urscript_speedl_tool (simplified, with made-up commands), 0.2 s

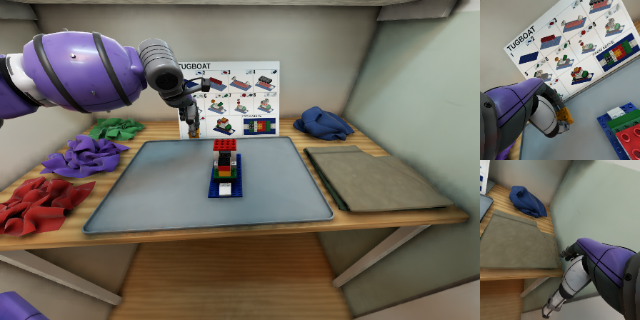R 450 202 160, 0 100 0, 48 0 88, 96, tips 15 -12 123, 21 106 124, 4 106 125, -13 107 122. L -149 252 462, 0 100 1, 11 1 -99, 25, tips 16 -26 124, 23 -66 125, 6 -66 125, -10 -40 61. Base. Head 21 39. Camera 367, 0 63 77, 100 0 0

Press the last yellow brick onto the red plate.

right: speedl(in_tool([0.000, 0.000, 0.000, 0.00, 0.00, 0.00]), a=5)
right: rq_move(0)
right: set_thumb([0.000, 0.000, 0.000])
right: set_index([0.000, 0.000, 0.000])
right: set_middle([0.000, 0.000, 0.000])
right: set_ring([0.000, 0.000, 0.000])
left: speedl(in_tool([0.170, 0.176, -0.132, 0.00, -0.02, 0.14]), a=5)
left: rq_move(227)
left: set_thumb([0.000, 0.000, 0.000])
left: set_index([0.000, 0.000, 0.000])
left: set_middle([0.000, 0.000, 0.000])
left: set_ring([0.000, 0.000, -0.011])
set_base([0.000, 0.000, 0.00])
set_head([0.00, 0.00])
